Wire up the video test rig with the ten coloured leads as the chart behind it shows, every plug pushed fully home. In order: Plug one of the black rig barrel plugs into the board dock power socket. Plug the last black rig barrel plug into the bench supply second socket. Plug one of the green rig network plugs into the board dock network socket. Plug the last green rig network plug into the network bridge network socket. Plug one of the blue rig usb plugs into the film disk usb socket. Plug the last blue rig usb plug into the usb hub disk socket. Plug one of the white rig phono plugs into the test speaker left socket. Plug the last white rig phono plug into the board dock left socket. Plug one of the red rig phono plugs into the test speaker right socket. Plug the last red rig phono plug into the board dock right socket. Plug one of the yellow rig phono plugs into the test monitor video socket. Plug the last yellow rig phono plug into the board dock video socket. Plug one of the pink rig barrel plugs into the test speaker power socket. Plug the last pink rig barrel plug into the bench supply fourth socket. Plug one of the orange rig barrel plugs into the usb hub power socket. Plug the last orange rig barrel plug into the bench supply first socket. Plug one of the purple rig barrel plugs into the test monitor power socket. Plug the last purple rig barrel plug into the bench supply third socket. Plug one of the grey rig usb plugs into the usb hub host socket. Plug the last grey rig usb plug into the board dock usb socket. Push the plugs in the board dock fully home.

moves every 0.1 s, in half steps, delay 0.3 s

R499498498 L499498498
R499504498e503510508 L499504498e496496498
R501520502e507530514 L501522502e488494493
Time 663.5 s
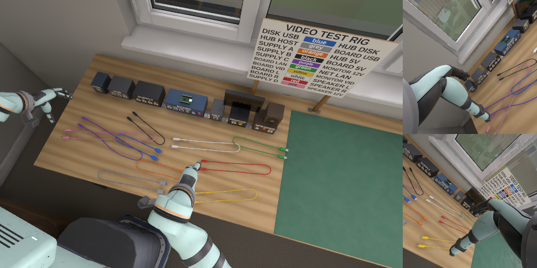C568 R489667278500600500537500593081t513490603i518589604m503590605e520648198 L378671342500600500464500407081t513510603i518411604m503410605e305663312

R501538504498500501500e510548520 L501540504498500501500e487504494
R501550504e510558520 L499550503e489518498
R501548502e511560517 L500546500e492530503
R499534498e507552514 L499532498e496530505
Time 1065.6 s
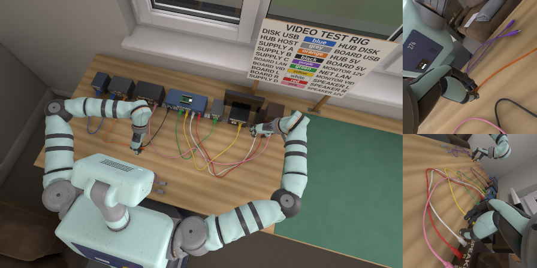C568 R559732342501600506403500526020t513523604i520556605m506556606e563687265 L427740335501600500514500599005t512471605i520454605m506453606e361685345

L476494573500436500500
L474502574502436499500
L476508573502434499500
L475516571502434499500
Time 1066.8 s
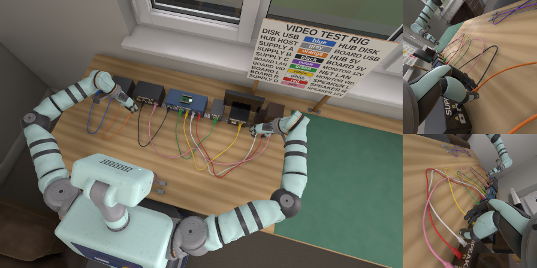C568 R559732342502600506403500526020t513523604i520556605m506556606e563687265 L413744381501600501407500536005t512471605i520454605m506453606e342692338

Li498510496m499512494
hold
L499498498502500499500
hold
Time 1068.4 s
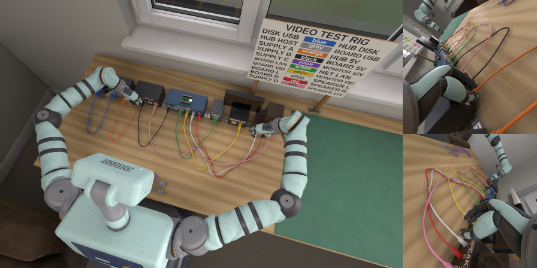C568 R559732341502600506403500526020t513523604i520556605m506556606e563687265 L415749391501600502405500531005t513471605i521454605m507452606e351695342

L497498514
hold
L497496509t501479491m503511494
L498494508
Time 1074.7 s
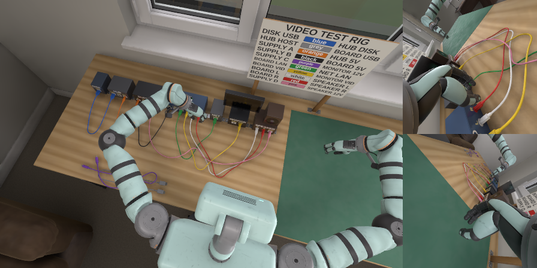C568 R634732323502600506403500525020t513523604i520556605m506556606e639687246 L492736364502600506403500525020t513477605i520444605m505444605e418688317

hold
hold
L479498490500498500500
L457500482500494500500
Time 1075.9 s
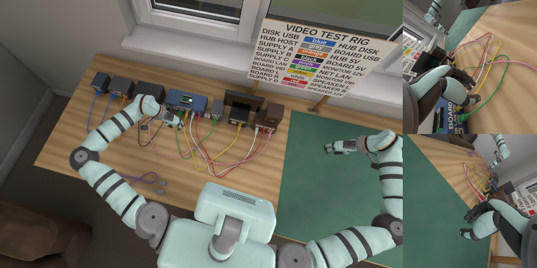C568 R634732323501600506403500525020t513523604i520556605m506556606e639687246 L461737352501600505401500510020t513477605i520444605m505444605e395684295

L389504458498486501500
L389502458496486501500
L387502459496484501500
L387504459498484501500e490486444
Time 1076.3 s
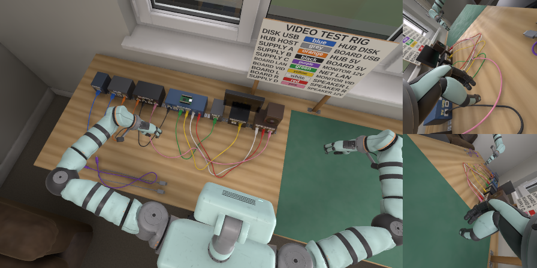C568 R634732323501600506403500525020t513523604i520556605m506556606e639687247 L436739342501600504400501499020t513477605i520444605m505444605e388677277

L387504459498486501500
L387504459498486501500
L387504459497486502500
L390504460496486501500
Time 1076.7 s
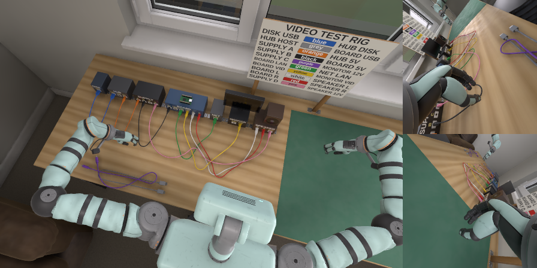C568 R634732323501600506403500525020t513523604i520556605m506556606e639687247 L412740333501600503401501487020t513477605i520444605m505444605e386673263

L399502463497486499500
L413502466498488501500e497506492
L432500473499490503500
L452500481499494503500
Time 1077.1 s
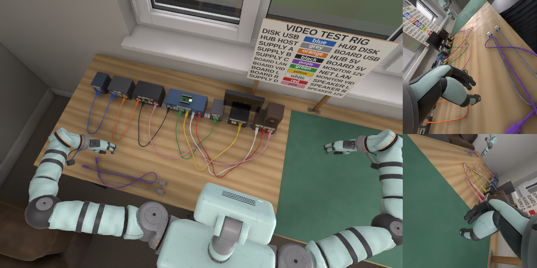C568 R634732323501600506403500525020t513523604i520556605m506556606e639687247 L388741324501600501403501476020t513477605i520444605m505444605e386671257

L476498489
hold
hold
L499498498500498500500
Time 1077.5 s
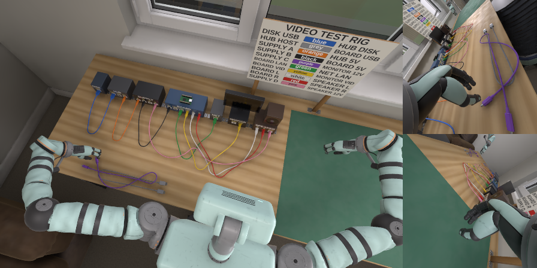C568 R634732323502600506403500525020t513523604i520556605m506556606e639687247 L378742320500600500404500472020t513477605i520444605m505444605e386672256

L499498498
L502496499500500500500
L502496499
hold
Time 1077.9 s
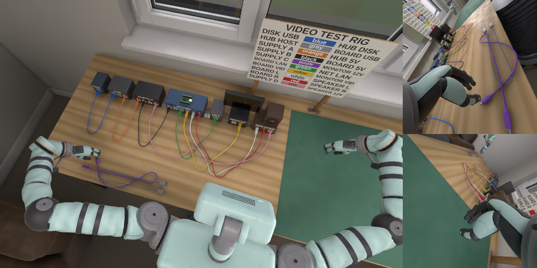C568 R634732323502600506403500525020t513523604i520556605m506556606e639687247 L377742320500600500404500471020t513477605i520444605m505444605e386672256

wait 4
L502496499
hold
L501498497
L501498497
L501500497
L497512495
L494524494500502500500
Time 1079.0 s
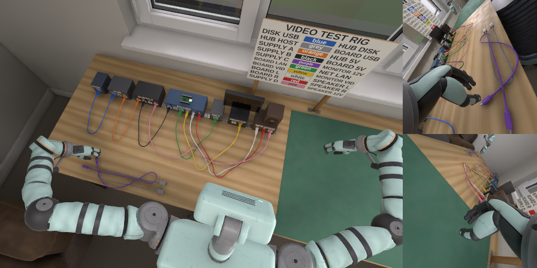C568 R634732323502600506403500525020t513523604i520556605m506556606e639687247 L378742320500600500404500471020t513477605i520444605m505444605e386671256

L493532493
L493536493500502500500
L496534493
L499528496
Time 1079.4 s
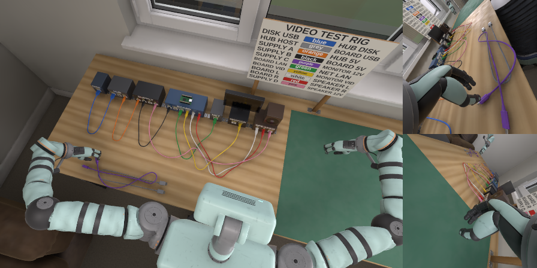C568 R634732323502600506403500525020t513523604i520556605m506556606e639687247 L377746319500600500404500472020t513477605i520444605m505444605e385673258

L501518497
L499512498
L500506500
L502500499
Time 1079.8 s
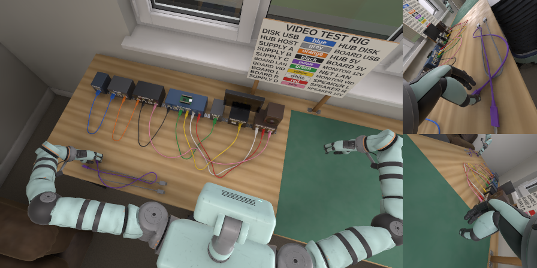C568 R634732323502600506403500525020t513523604i520556605m506556606e639687247 L376754319501600500404500473020t513477605i520444605m505444605e385674261

hold
hold
hold
hold
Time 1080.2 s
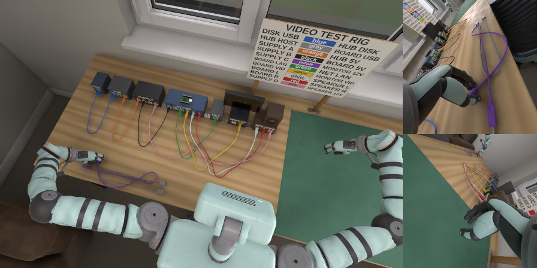C568 R634732323501600506403500525020t513523604i520556605m506556606e639687247 L376755319500600500404500472021t513477605i520444605m505444605e385675262

Lt499499500
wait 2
Lt500494500i500505500m500505500
hold
Li500505500m500505500
Lt500493499i500505500m500505500
Lt500492499i500505500m500505500
Li500506500m500505500
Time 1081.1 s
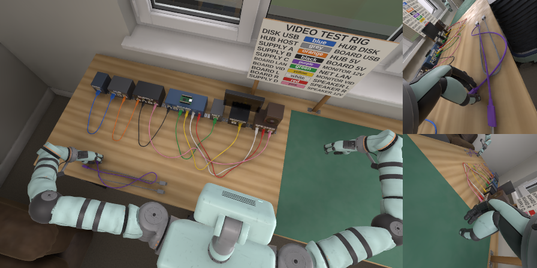C568 R634732323501600506403500525020t513523604i520556605m506556606e639687247 L376755319500600500404500472015t513476605i520448605m505448605e385675262

Lt500497500i500506500m500501500
Lt500497499m500501499
Lt501489497i499503498m500504498
Lt501482494i498505497m499508497
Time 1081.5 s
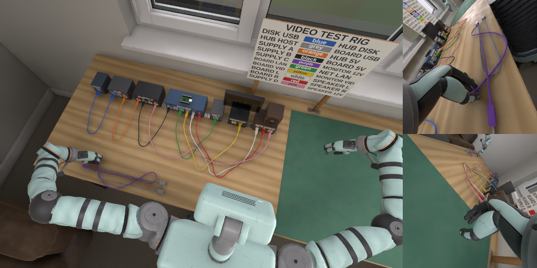C568 R634732323501600506403500525020t513523604i520556605m506556606e639687247 L376755319500600500404500472008t513473605i521454606m506452606e385675262

Lt502477491i497508496m499510495
hold
L503492505i498509496
L508478516
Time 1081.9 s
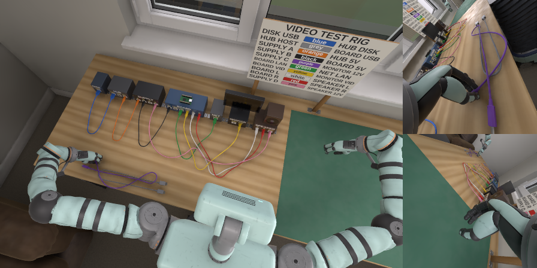C568 R634732323502600506403500525020t513523604i520556605m506556606e639687247 L376755319500600500404500472005t513472605i520454605m505453605e385675262

L515472533
L521480553
L524476558
L523456550
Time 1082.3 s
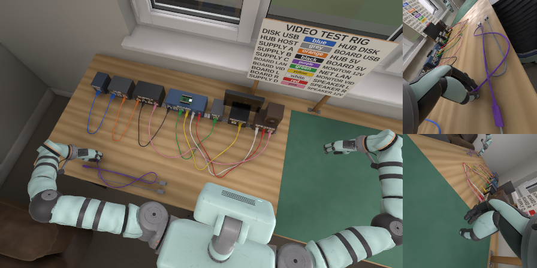C568 R634732323502600506403500525020t513523604i520556605m506556606e639687247 L377752323500600500404500473005t513471605i521454605m505453605e385675263

L537444531503502501500
L565448515503508501500
L591456508500512500500e498498487
L607466507499512498500
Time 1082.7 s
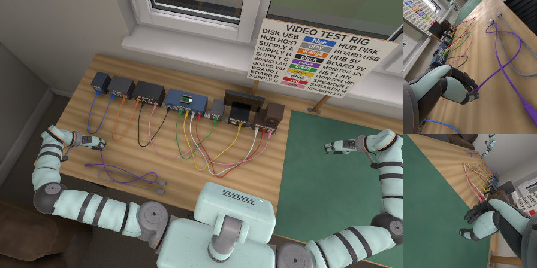C568 R634732323502600506403500525020t513523604i520556605m506556606e639687247 L384744334500600500404500473005t513471605i521454605m505453605e385675267

L615472508501512497500
L619474506502514499500
L619472506502514499500
L619472506501514497500
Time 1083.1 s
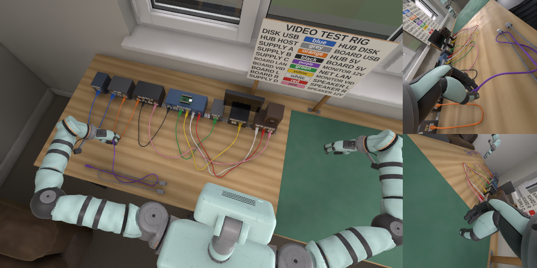C568 R634732323502600506403500525020t513523604i520556605m506556606e639687247 L406736337500600500402500482005t513471605i521454605m506453605e385674265

L619476506501514497500
L620480508499514498500
L620484508501514497500
L620490508501514497500
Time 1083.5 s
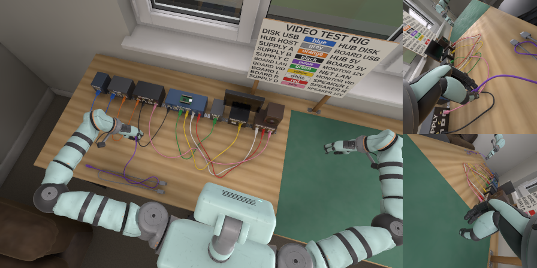C568 R634732323502600506403500525020t513523604i520556605m506556606e639687247 L432731339499600501400499493005t513471605i521454605m506453605e387675271

L621496507501514497500
L621502507501514497500e542524587
L620508508502514499500e552520588
L620514508502514499500e564524590
